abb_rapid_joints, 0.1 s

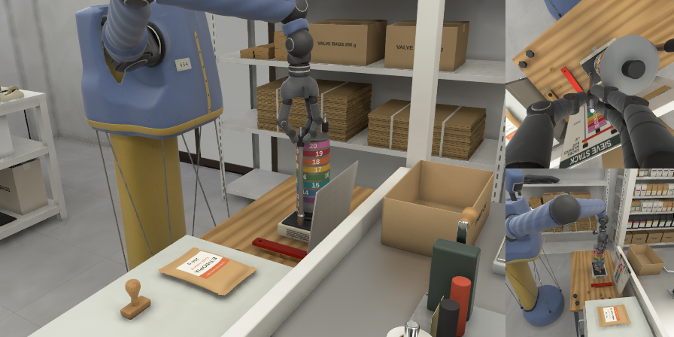R joints 121 38 -117 112 -75 19 107, 716 -212 1100, 0 -1 -100, 61 80 -1, 5, tips 0 -15 176, 15 11 177, -15 15 178. Torso joints 720. Base. Camera 1410 -1474 1556, -53 77 -36, 83 55 -4
MoveAbsJ [121.0,38.2,-117.0,111.7,-75.4,19.4,107.4], vmax, fine, tool0;
g_MoveTo 4.9;
Set_thumb [0.0,-14.8,175.8];
Set_index [15.2,10.5,176.9];
Set_middle [-15.2,14.8,177.9];
Set_torso [720.0];
Set_base [0.0,0.0,0.0];

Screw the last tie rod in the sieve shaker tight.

MoveAbsJ [119.7,38.4,-115.0,111.4,-77.0,19.1,131.2], vmax, fine, tool0;
g_MoveTo 0.0;
Set_thumb [0.0,11.1,162.2];
Set_index [15.2,-5.7,169.0];
Set_middle [-15.2,-8.2,168.2];
